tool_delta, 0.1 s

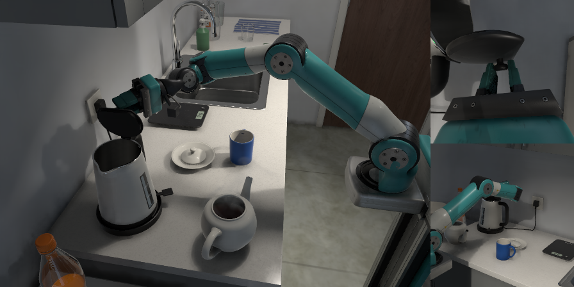R -241 424 735, -80 10 -59, 7 -96 -27, 23. Camera 720, -1 59 81, 100 1 0

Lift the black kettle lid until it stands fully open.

R495495494491498508497
